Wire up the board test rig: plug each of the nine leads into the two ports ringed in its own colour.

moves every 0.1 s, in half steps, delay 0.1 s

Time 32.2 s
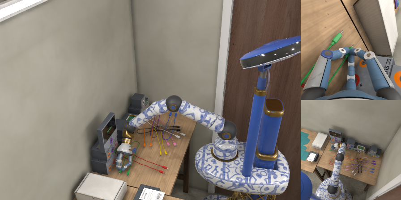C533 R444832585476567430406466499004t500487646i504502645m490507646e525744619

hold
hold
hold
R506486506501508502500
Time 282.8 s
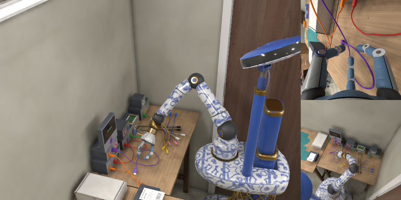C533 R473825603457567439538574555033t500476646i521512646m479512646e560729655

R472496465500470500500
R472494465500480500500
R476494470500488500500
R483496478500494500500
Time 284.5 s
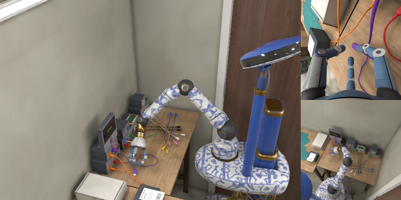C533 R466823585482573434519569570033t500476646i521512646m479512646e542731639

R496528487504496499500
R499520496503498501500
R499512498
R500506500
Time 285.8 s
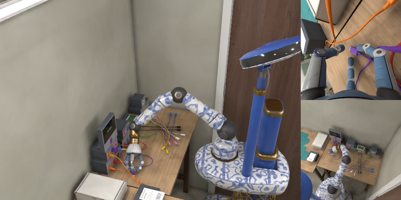C533 R463831581494573432507568573036t500474646i522513646m478513646e534741637

R500512500
hold
R500502500i500501500
Ri500501501
hold
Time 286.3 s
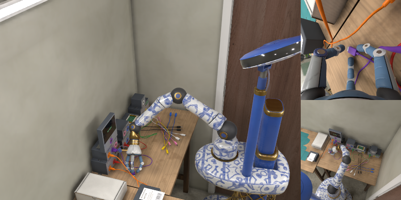C533 R463833581494573432507568573035t500474646i522512646m478513646e533742637

Rt500502500i499500501m501500501
R500504500t500504500i496498500m503498500
R500506500t500504500i496498500m504498500
R499506498t500504500i495498500m504498500
R501506497t500504500i496499500m504499500
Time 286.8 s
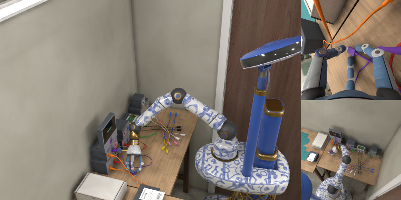C533 R463833581494573432507568573029t500477646i520510646m480510646e533743637

Rt500504500i496499500m504499500
R500506500t500504501i498501501m504500501
Rt500504501i500503501m499503501
Rt500505500
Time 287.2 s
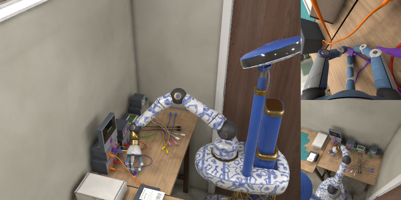C533 R463834581493573432507568573020t500482647i517507646m483507646e533743637

Rt500506499
Rt500506499i501503500
Rt500505500
Rt500504501
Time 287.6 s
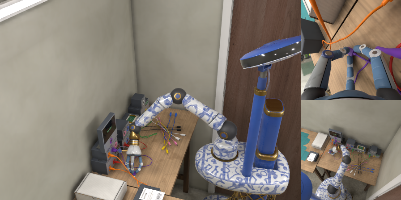C533 R463834581493573432507568573016t500489646i516507646m483507646e533743637

Rt500504500
hold
Rt500506497i493499498m507499498
hold
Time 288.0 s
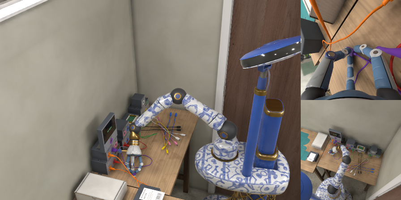C533 R463834581494573432507568573014t500492647i517507646m483507646e533743637

Rt500505497
Ri493499498m507499498
R501496497
R502488499
R501480502i493498497
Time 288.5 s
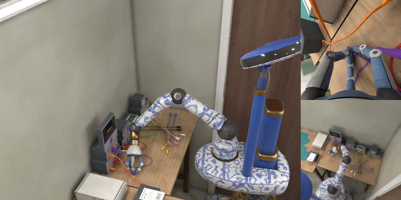C533 R463834581494573432507568573011t500495645i516507646m484507646e533743637

R500474506
R498470507t500501500
R498470507t500501500m504499499
R500474506t500502500i497499499m503498499
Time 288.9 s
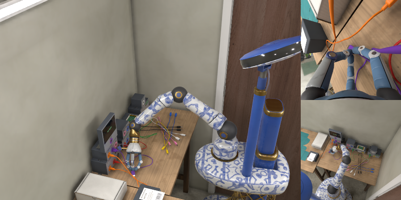C533 R463829582494573432507568573003t500497644i511506644m489506644e534740637

R499484504t500496502i504503502m496502502
Rt500501502i500500503m500500502
hold
Rt500503501m503499501
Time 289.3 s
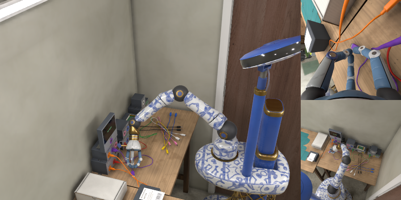C533 R463826583494573432507568573006t500496646i513507645m487507646e535738636

Rt500499500i496497500m504498500
R500504500t500498500i495497500m504497500
R499508498i495497500m505497500
R500502500i494497499m505497499
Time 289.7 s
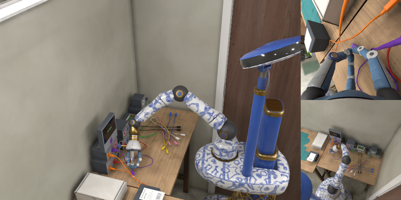C533 R463826583494573432507568573002t500496647i510506647m490506647e535738636

R501492502i494497499m506497499
R501490502t500505497i493497496m506497496
R500494500i493497496m506497496
Ri493497496
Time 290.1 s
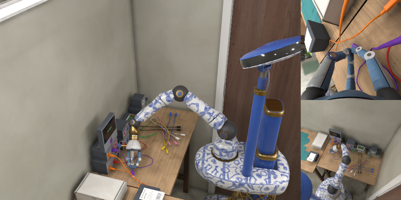C533 R463825583494573432507568573000t500495647i508504648m492504648e535738636

R500498500t500504498m506497497
hold
hold
R503496510498506501500i494497497m505497497
R505494517496510501500t500500499i497499498m502499498
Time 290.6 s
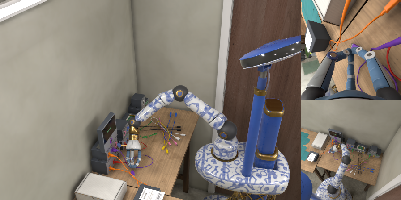C533 R463825583493573432507568573000t500495647i508505648m492505647e535738636

R510492526494516502500t500492500i504503499m496503499
R510492532492522501500t500486500i509505499m492505500
R510492539490528501500t500487500m492505500
R509492541490532503500
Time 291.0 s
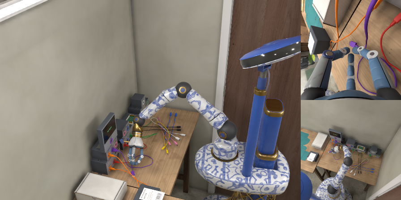C533 R464823589484570430516572568013t500486647i512507646m488507646e540735641

R508496539489534504500
R505500536489532504500
R502504533489528504500
R500504527491524505500
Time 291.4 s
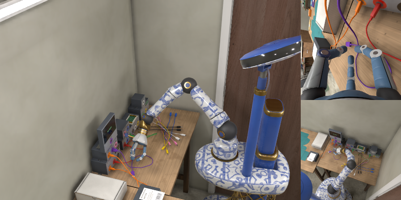C533 R465823597465564431529577557023t500481646i517510647m483510647e549733649

R500502521493518504500
R500502519495514504500
R499502515495510504500
R497502509497506503500
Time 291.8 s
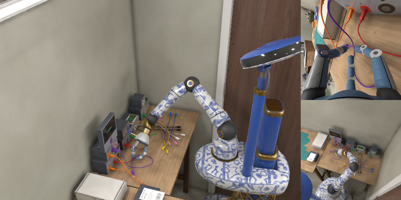C533 R465823601455559433533581549023t500481646i517510647m483510647e554735656

R499502504
R501500502498502501500
hold
R500500500500500500500
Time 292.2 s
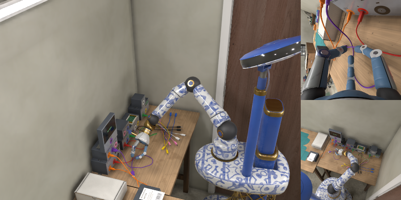C533 R465823602452557433533582547023t500481646i517510647m483510647e555736658

hold
R500500500
R498502501
R491512492500494500500
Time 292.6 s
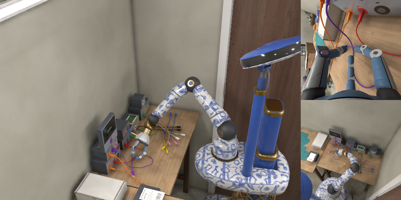C533 R465824602453557433533582547023t500481646i517510647m483510647e555737658

R484524484500488500500
R481530479500486500500
R481530481500486500500
R489526487
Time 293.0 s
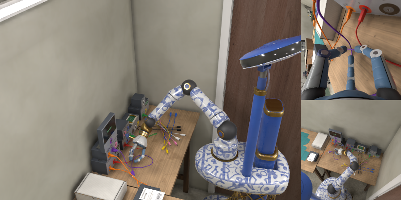C533 R461828599458557430529582549023t500481646i517510647m483510647e550741657

R496522495t500502500i498498500m502499500
R501514502t500505500i496497500m504497500
R501510502
Rt500505500i495498500m504497500
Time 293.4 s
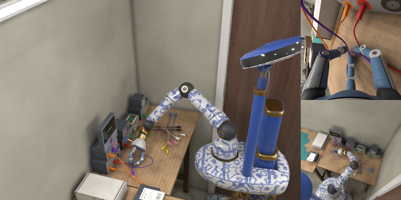C533 R461833598460557429528582550017t500484646i515508647m485509647e546745656

R500504500t500505500i495498500m505498500
Rt500505500i495498500m505498500
R500502500t500505500i495498500m505498500
Rt500505500i495498500m505497500
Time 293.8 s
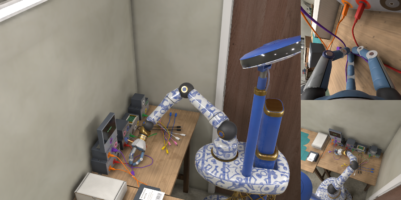C533 R460833598460558429528582550006t500490646i510505647m490506647e546746657

R500502500t500505500i495497499m505497499
R500502500t500505500i494497499m506497499
R500502500t500505500i493497499m507496499
Rt500506500i493496499
